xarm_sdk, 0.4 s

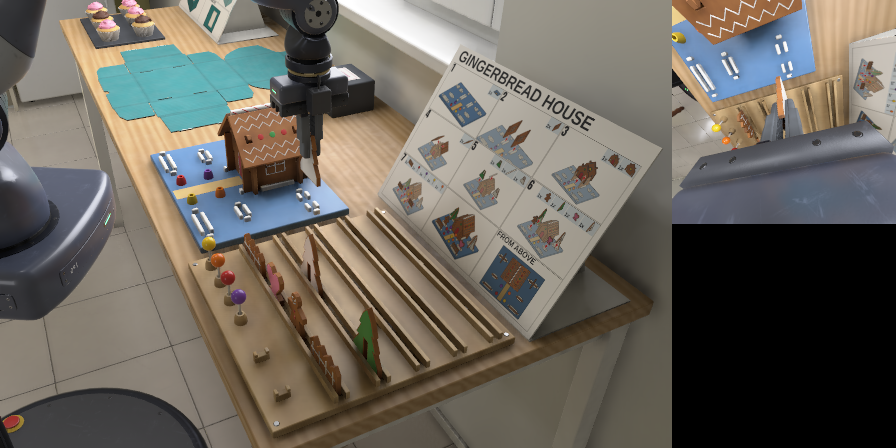R 471 221 137, 0 0 -100, 86 51 0, 7. Base. Camera 578 -691 620, -6 82 -57, 100 8 1
arm.set_servo_cartesian([470.8, 220.7, 137.3, -179.8, 0.0, 120.8])
arm.set_gripper_position(52)
base.move(0.0, 0.0, 0.0)

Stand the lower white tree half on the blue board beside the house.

arm.set_servo_cartesian([459.6, 268.5, 103.1, -180.0, -0.2, 120.8])
arm.set_gripper_position(47)
